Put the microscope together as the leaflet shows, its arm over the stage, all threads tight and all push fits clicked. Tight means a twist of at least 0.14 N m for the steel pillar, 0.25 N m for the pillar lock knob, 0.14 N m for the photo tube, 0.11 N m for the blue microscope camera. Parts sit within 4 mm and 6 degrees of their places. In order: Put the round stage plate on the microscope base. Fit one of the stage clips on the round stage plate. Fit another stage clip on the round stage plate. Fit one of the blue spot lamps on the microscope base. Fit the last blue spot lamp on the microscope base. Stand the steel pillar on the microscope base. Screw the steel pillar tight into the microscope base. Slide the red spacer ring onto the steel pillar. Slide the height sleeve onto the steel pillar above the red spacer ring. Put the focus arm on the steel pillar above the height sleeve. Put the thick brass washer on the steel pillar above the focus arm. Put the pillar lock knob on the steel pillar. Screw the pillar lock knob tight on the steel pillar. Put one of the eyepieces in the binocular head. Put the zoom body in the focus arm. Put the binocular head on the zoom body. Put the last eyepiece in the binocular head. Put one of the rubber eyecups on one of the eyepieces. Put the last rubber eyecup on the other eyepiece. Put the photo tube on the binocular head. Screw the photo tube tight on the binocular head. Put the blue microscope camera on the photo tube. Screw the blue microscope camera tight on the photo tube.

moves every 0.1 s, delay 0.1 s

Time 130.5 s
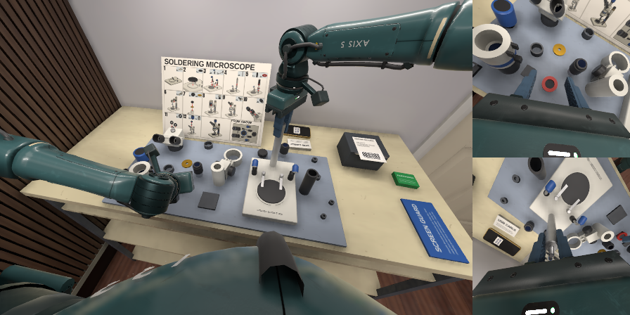C546 R532581353500600500424500435022e578511296 L457609334488570570599500517056e392547303 E510546

R500500500500539500500
R500500500500540500500
R500500500500540500500
R499500500500540500500
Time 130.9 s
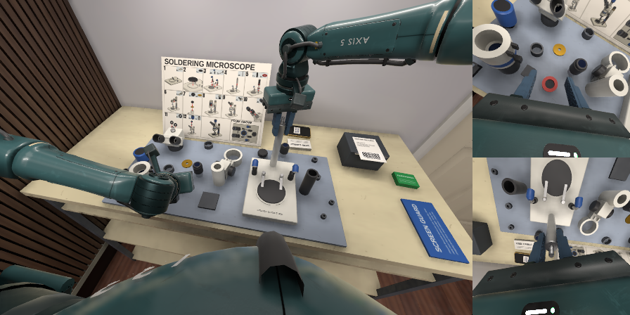C546 R532581353500600500401500489022e577508295 L457609334488570570599500517056e392547303 E510546

R499500500500539500500
R500500500500539500500
R500500500500540500500
R500500500500540500500
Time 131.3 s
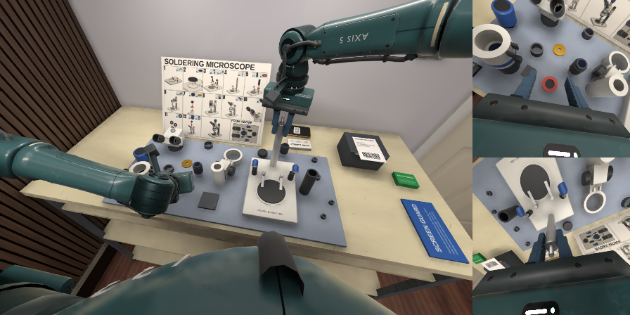C546 R532581353500600500411500546022e575506295 L457609334488570570599500517056e392547303 E510546

R500500500500539500500
R500500500500539500500
R500500500500540500500
R500500500500540500500
